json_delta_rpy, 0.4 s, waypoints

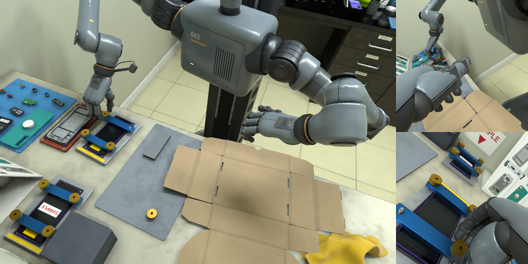R 425 -232 873, -1 -1 -100, 99 13 -1, 22, tips 17 27 123, 25 65 124, 6 65 125, -13 41 66. L 296 287 1003, -20 -11 -97, -12 99 -9, 0, tips 67 -95 79, 27 -81 105, 6 -85 111, -16 -79 106. Camera 755 350 1516, -55 -33 -77, -57 82 5

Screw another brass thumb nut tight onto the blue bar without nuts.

{"right": {"position": {"x": 1.1, "y": 0.7, "z": -1.5}, "rotation": {"roll": 0.5, "pitch": 0.0, "yaw": -16.3}, "grip": 0.04, "thumb": {"thumb_x": 1.1, "thumb_y": 14.0, "thumb_z": -3.3}, "index": {"index_x": -0.1, "index_y": -5.9, "index_z": -1.8}, "middle": {"middle_x": 0.0, "middle_y": -7.5, "middle_z": -3.2}, "ring": {"ring_x": 0.0, "ring_y": 0.0, "ring_z": -3.0}}, "left": {"position": {"x": 0.1, "y": 0.5, "z": -0.2}, "rotation": {"roll": -0.1, "pitch": -0.1, "yaw": -0.1}, "thumb": {"thumb_x": -0.5, "thumb_y": -0.3, "thumb_z": -0.1}, "index": {"index_x": 0.4, "index_y": 0.5, "index_z": 0.4}, "middle": {"middle_x": 0.0, "middle_y": 0.2, "middle_z": -0.5}, "ring": {"ring_x": 0.0, "ring_y": 0.8, "ring_z": -0.2}}}
